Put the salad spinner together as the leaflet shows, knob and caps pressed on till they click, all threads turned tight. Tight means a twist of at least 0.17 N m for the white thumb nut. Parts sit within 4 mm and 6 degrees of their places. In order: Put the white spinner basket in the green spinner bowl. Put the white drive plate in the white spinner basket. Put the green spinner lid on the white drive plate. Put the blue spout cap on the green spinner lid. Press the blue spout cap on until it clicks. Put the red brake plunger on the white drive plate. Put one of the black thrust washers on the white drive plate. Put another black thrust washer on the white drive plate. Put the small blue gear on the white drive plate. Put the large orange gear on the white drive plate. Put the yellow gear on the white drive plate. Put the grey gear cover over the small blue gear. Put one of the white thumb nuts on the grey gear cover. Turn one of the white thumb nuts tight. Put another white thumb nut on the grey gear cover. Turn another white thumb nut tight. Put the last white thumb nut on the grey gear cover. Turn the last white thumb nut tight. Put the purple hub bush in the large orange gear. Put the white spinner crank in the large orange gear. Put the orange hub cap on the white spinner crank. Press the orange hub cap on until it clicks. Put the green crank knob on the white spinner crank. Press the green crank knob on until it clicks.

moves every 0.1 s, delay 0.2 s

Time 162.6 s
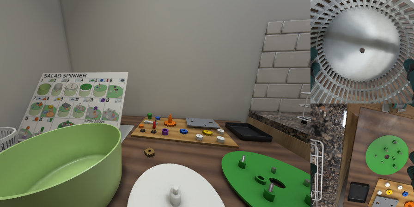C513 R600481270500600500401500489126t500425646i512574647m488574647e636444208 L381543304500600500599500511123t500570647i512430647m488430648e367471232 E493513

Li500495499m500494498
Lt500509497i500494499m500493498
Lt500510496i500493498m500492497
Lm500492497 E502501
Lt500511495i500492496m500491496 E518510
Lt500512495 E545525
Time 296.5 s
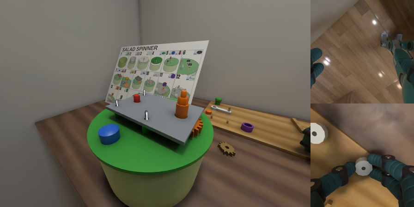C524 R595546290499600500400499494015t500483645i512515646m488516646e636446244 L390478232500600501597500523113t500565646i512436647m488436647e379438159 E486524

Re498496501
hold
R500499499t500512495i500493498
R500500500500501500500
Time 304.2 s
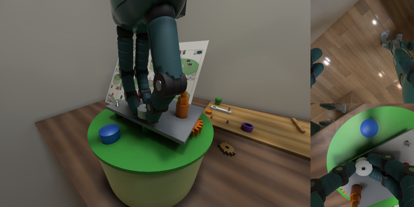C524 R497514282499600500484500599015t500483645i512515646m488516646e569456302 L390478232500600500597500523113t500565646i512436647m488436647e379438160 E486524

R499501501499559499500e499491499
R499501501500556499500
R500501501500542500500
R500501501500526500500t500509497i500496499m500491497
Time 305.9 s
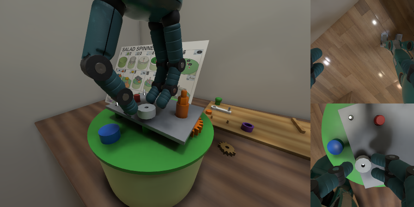C524 R496510282500600500557500582025t500478645i512520646m488520646e568451301 L390478232500600501597500523113t500565646i512436647m488436647e380437160 E486524

R500500500500444501500
R501500500500443501500e501506501
R501501500500443500500
R501500500500444500500
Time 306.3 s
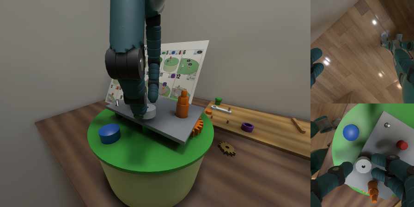C524 R496510282500600500486500599025t500478645i512521646m488520646e568455302 L390478232500600500597500523113t500565646i512436647m488436647e380437160 E486524

R500500500500444501500
R500500501500443501500
R501500501501443500500e500504500
R500500501501444500500
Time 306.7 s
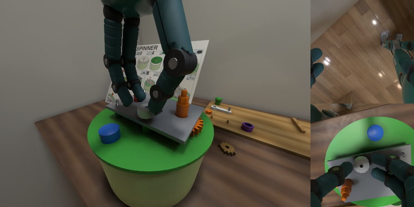C524 R496510282500600500416500554025t500478645i512521646m488520646e567458303 L390478232500600501597500523113t500565646i512436647m488436647e380437160 E486524

R500501500500444500500
R500501500500444500500
R500500501500443501500
R499500501500443501500
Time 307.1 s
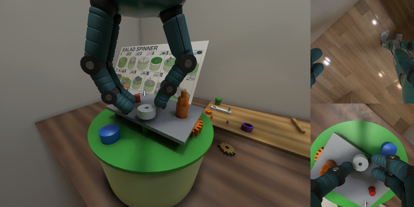C524 R497510282500600500408500461025t500478645i512521646m488520646e567461303 L390478232500600500597500523113t500565646i512436647m488436647e379438160 E486524

R499500501500444501500e499503501
R499500500501444500500
R500500500501444500500
R499499500500443501500
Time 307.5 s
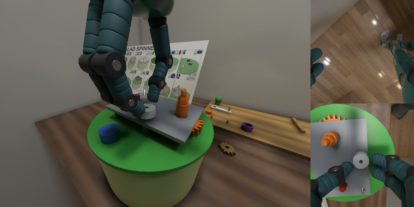C524 R496510282500600500459500409025t500478645i512521646m488520646e567463303 L390478232500600500597500523113t500565646i512436647m488436647e380437160 E486524

R499500500500443501500
R500500500501444500500
R500500500501444500500e499501500
R500501500500444500500e503490499
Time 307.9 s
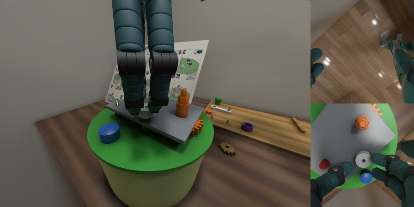C524 R496510282500600500543500410025t500478645i512521646m488520646e566466303 L390477232500600501597500523113t500565646i512436647m488436647e380437160 E486524

R502500500500443501500
R503500500500443501500e503499500
R503501500500448500500
R501499500501468500500
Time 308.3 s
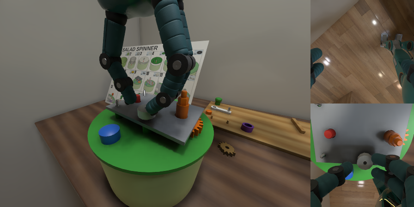C524 R497510282500600500596500474025t500478645i512521646m488520646e567464303 L390478232500600500597500523113t500565646i512436647m488436647e379438160 E486524

R500499499500489501500
R500500500500498500500
hold
R500501500
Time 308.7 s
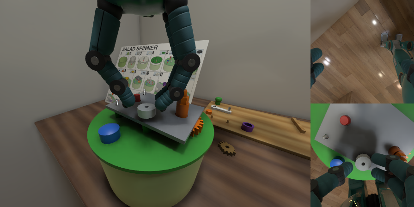C524 R497510282500600500600500502025t500478645i512521646m488520646e567464303 L390477232500600501597500523113t500565646i512436647m488436647e380437160 E486524

R500507499
R500512499t500504500i500497500m500497500
R500509500t500505500i500496500m500496500
R500503500i500496500
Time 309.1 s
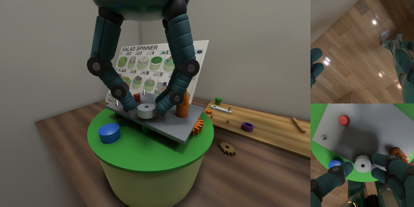C524 R497513282500600500600500502024t500479645i512520646m488520646e567466303 L390478232500600500597500523113t500565646i512436647m488436647e380437160 E486524

Rt500499500i500496500m500496500
Rt500501499i500501500m500501500
Rt500506498i500498499m500497499
Rt500512496i500494498m500494498
Rt500514495i500491497m500491497
R500500500500504500500
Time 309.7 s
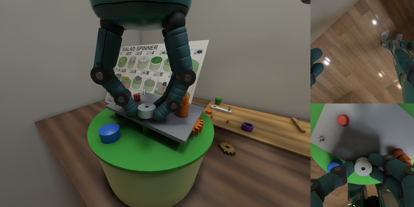C524 R497514282500600500600500502017t500483645i512516646m488517646e567466303 L390478232500600500597500523113t500565646i512436647m488436647e380437160 E486524

R500500500500525500500m500490496
R500500501500547500500m500490497
R501500501500556500500
R501500501500558500500
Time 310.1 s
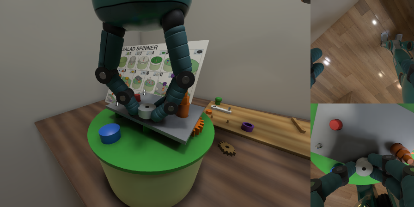C524 R497514282500600500594500466015t500484645i512516646m488517646e567466303 L390477232500600500597500523113t500565646i512436647m488436647e380437160 E486524

R500500500499559499500e502493499
R500500500499559499500
R501500500500559500500
R501500500500559500500
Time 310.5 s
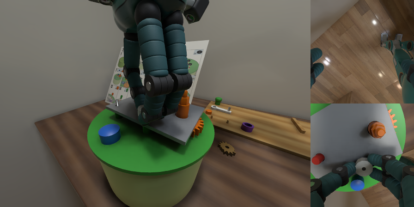C524 R497514282500600500522500402015t500484645i512515646m488517646e568464303 L390478232500600501597500523113t500565646i512436647m488436647e379438159 E486524

R500500500500559499500
R500500500500559499500
R500500500500559500500
R501500500500559500500
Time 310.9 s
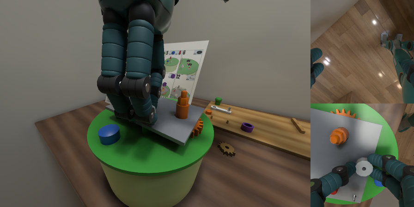C524 R498514282500600500447500415015t500484645i512515646m488517646e568462303 L390478232500600500597500523113t500565646i512436647m488436647e379438160 E486524

R501500500500558499500e501492500
R501500500499558499500
R500500500500559500500
R500500500500559500500
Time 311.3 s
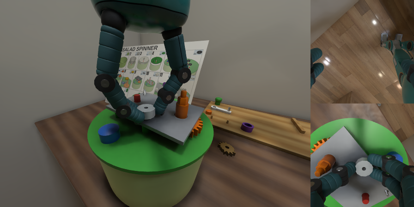C524 R498514282500600500401500488015t500484645i512515646m488517646e569460303 L390478232500600500597500523113t500565646i512436647m488436647e380437160 E486524

R500500500500559500500
R500500500500559499500
R500500500500559499500e500491499
R500500501500559500500
